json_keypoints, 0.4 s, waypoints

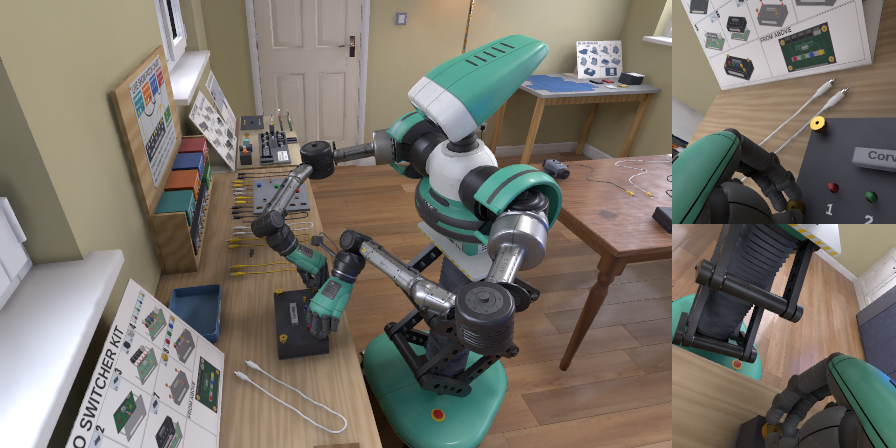R 457 -31 76, 0 1 -100, -90 43 0, 4, tips 15 37 124, 24 57 125, 6 55 123, -10 40 66, -21 39 60. L 487 127 77, 2 0 -100, -85 -53 -1, 4, tips 15 -37 125, 23 -56 126, 6 -55 124, -10 -40 66, -21 -39 59. Base. Camera 713 768 805, -31 -78 -54, -93 37 1
{"right": {"points": [456.2, -32.3, 196.0, 467.4, -36.5, 76.0, 445.8, -26.3, 76.0], "thumb": [15.3, 37.0, 124.2], "index": [24.1, 56.7, 125.2], "middle": [6.0, 55.2, 123.5], "ring": [-9.9, 39.8, 66.4], "little": [-21.0, 38.7, 59.9]}, "left": {"points": [484.7, 127.4, 196.9, 476.5, 120.7, 76.7, 496.9, 133.3, 77.0], "thumb": [14.9, -36.9, 124.8], "index": [23.3, -56.4, 125.8], "middle": [6.0, -55.3, 124.0], "ring": [-9.6, -40.0, 65.8], "little": [-21.0, -39.3, 59.4]}, "base": [0.0, 0.0, 0.000]}

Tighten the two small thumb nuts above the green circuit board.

{"right": {"points": [456.3, -34.1, 188.9, 459.9, -45.4, 68.8, 452.6, -21.8, 68.9], "thumb": [15.4, 37.0, 124.2], "index": [23.1, 56.3, 125.0], "middle": [6.9, 57.4, 125.8], "ring": [-10.0, 39.7, 66.5], "little": [-20.7, 38.8, 60.0]}, "left": {"points": [483.7, 128.9, 190.4, 472.8, 132.4, 70.3, 496.7, 125.6, 70.5], "thumb": [14.8, -37.3, 124.0], "index": [23.7, -56.1, 125.2], "middle": [6.9, -57.4, 126.0], "ring": [-9.6, -40.0, 65.3], "little": [-20.8, -39.3, 59.5]}, "base": [0.0, 0.1, 0.000]}
